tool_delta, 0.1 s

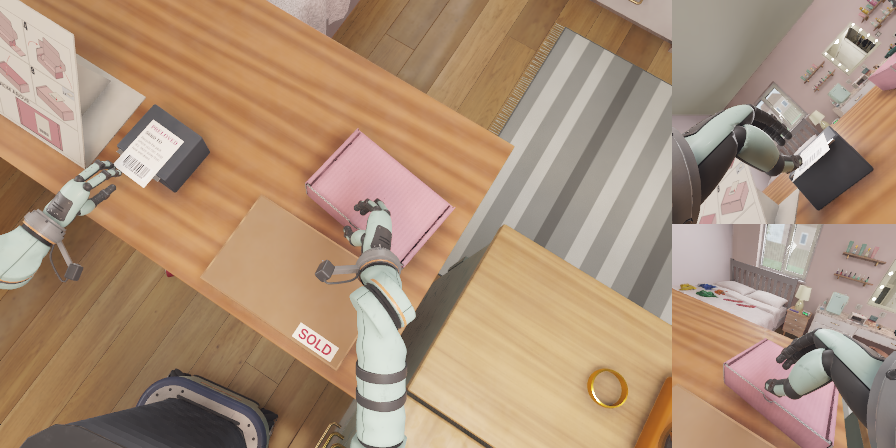R 51 818 220, -39 84 39, 51 -15 84, 26, tips 13 20 105, 17 59 106, 4 59 105. L -372 858 299, 44 66 61, -39 76 -53, 25, tips 13 -21 104, 18 -58 105, 3 -58 105. Base. Camera 976, 2 97 25, 100 -2 0

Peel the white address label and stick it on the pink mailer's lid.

R500500500500500500501t500499499i500500499m500501499 L501519522514500500500t500500500m500500500 B500500500
